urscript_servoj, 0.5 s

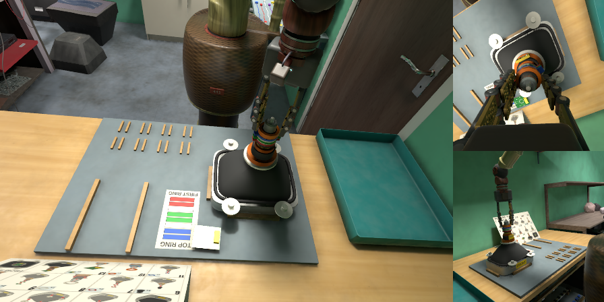R joints -17 19 24 84 0 54 -146, 619 179 1042, 0 0 -100, 29 96 -1, 47. Torso joints 253. Base. Camera 1040 96 1400, -66 -1 -75, -13 99 10
servoj([-0.2949, 0.3272, 0.4122, 1.4643, -0.0025, 0.9386, -2.5474])
rq_move(163)
set_torso([0.253])
set_base([0.000, 0.000, 0.0000])

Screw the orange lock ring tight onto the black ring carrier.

servoj([-0.2922, 0.3289, 0.4148, 1.4600, 0.0047, 0.9403, -1.5139])
rq_move(180)
set_base([0.000, 0.000, -0.0001])
